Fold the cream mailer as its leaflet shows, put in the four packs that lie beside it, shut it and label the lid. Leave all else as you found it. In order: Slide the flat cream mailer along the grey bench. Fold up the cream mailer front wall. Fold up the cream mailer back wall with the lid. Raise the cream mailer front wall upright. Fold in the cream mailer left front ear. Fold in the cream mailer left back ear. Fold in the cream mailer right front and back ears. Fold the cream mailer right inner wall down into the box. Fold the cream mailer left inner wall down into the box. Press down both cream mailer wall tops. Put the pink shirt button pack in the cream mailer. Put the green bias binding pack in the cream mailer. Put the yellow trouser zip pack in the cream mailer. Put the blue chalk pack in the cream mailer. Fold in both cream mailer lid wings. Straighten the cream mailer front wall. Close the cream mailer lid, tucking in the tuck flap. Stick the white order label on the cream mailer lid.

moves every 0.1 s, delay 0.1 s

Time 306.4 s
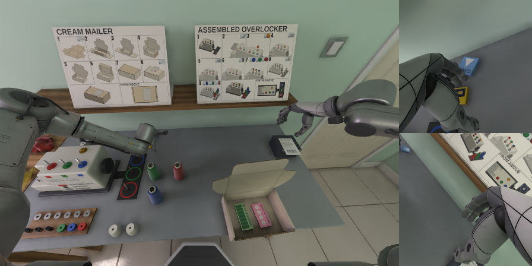C546 R590600354496600506453493588061t512513634i525589635m507589636r489590631e652534256 L428664385499600500538500408070t512491634i525401635m506407635r488406632e384556317 E500546

L463502505501526499500t500498500i500511500m500505500r500504500e474497478
L464503504501524499500t500498500i500505500m500504500r500504500
L476501502500516499500t500498500i500505500
Li500501500
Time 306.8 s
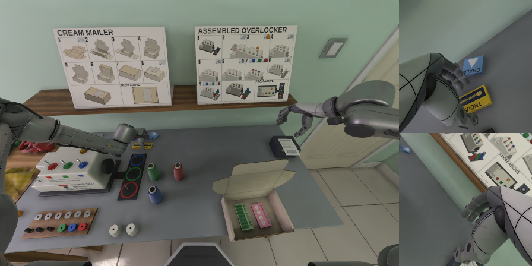C546 R590601354496600506453493588061t512513634i525589635m507589636r489590631e652535256 L416666388499600500507500400057t513486634i525412636m506414635r488413632e377556311 E500546

Lt501487498i500507499m500504499
Lt500500499i500501500m501500500
L500500499t500502500i500501500m500499500
L499506499501501500500
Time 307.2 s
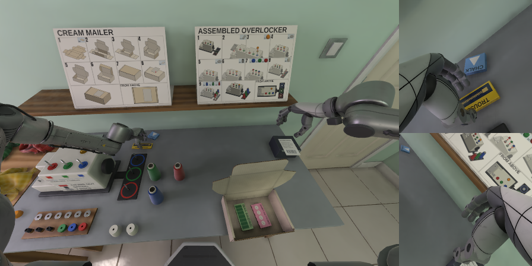C546 R590602354496600506453493588061t512513634i525589635m507589636r489590631e652535256 L413667388500600500502500400046t514479633i525416635m507417635r488415632e375557309 E500546

L499511499501502500500
L499511499
L499506499
L499502499
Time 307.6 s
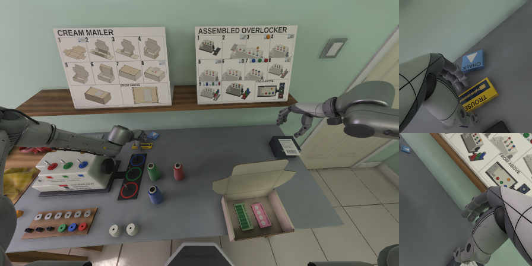C546 R590602354496600506453493588061t512513634i525589635m507589636r489590631e652535256 L413670388500600500500500400052t513483634i525416635m506415635r488415632e375560309 E500546

hold
hold
Lt500498500i500502500m500501500r500502499
Lt501495500i500505500m500505500r500506499
Lt501492500i500508500m500508500r500509500
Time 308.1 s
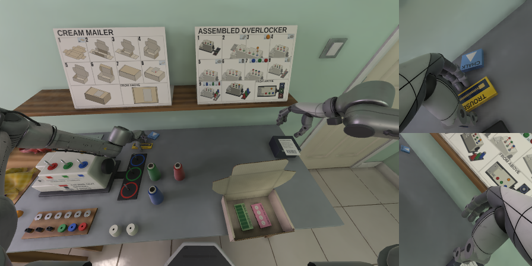C546 R590602354496600506453493588061t512513634i525589635m507589636r489590631e652535256 L413671388500600500500500400050t513482634i525417635m506416635r488416631e375561308 E500546

Lt502490500i500510500m500511500r500511500
Lt502490500i500511500m500511500r500511500
L500500499t500501500i500501500m500501500r500504500
L500500499t500493498i500501499r500501500
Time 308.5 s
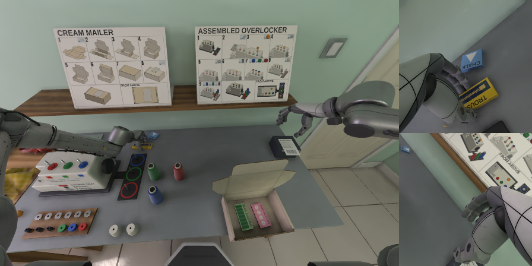C546 R590602354496600506453493588061t512513634i525589635m507589636r489590631e652535256 L413671388500600500500500400036t514478635i525426636m506425636r488427632e375561308 E500546

Lt501486496i499503498m500499498r500501500
Lt502482496i499506498m500503498
Lt501485497i499508498r501503499
Lt501485497i500509498m500505499
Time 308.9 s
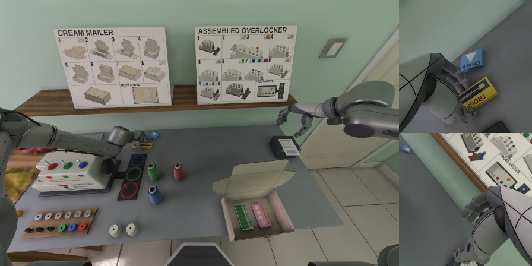C546 R590602354496600506453493588061t512513634i525589635m507589636r489590631e652535256 L413671388500600500500500400035t514475633i524424635m506423635r488425632e375561309 E500546

Lt501486497
Lt501485497r500502499
L501498498t501485497
L509490495500501500500t501485497
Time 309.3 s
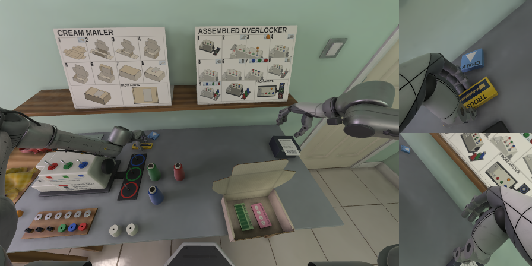C546 R590602354496600506453493588061t512513634i525589635m507589636r489590631e652535256 L413671388500600500500500400035t514476634i525424635m507424635r489425631e375561308 E500546

L519482491500503500500t501485497r500502500
L533478485500505500500t501485497r500501500e504481505
L543476480500506500500t501485497e508480509
L550474476499507500500t501485497r500502499e510480510
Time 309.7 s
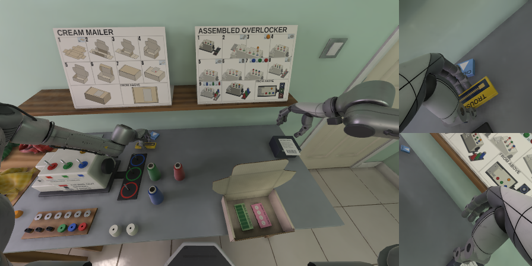C546 R590601354496600506453493588061t512513634i525589635m507589636r489590631e652534256 L426662382500600501494501400035t514475634i525424635m507424635r489425631e376554310 E500546

L552471475499507500500t501485497e512478511
L552465474499509500500t501485497e514475511
L550459473499510500500t501485497r500501500e513471509
L548455473499511500500t501485497e514467508
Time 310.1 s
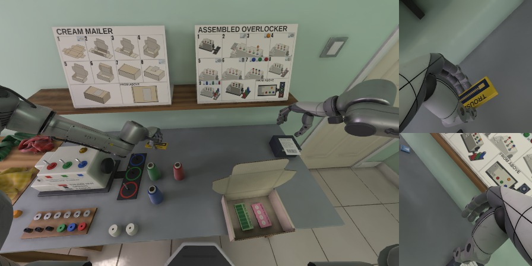C546 R590601354496600506453493588061t512513634i525589635m507589636r489590631e652534256 L444650373499600501484500401035t514475634i525424635m507424635r489426631e379546313 E500546

L548454473500511499500t501485497e516465508
L548455474500512499500t501485497e521465509
L550455474499514500500t501485497
L550456474499514500500t501485497
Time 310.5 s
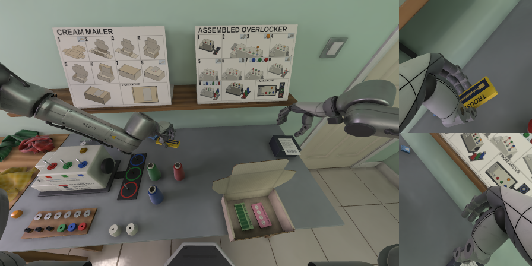C546 R590601354496600506453493588061t512513634i525589635m507589636r489590631e652534256 L465632363500600501468501405035t514475634i525424635m507424635r489426631e385533316 E500546

L550456473499514500500t501485497
L550458472499514500500t501485497e534464507
L550459471500514500500t501485497e537462505
L551461470500513500500t501485497e538464504
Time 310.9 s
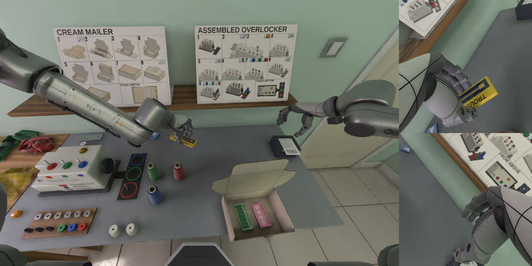C546 R590601354496600506453493588061t512513634i525589635m507589636r489590631e652534256 L486614352500600500449500414035t514475634i525424635m507424635r489426631e396518319 E500546

L551461470499513500500t501485497e540464501
L551463469499514500500t501485497e541466499
L551466466500514499500t501485497e542467496
L550473461500514499500t501485497
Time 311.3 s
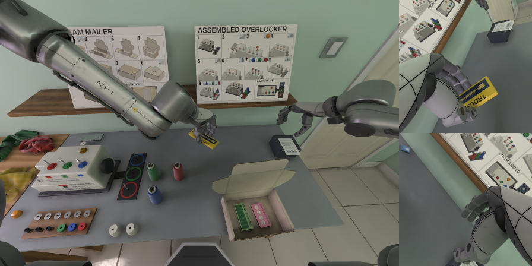C546 R590601354496600506453493588061t512513634i525589635m507589636r489590631e652534256 L511597337500600500431500427035t514475634i525424635m507424635r489426631e417499319 E500546

L549479456500515500500t501485497
L549484452500516500500t501485497
L548487450500515499500t501485497e547487497
L545491449500515499500t501485497e547491497
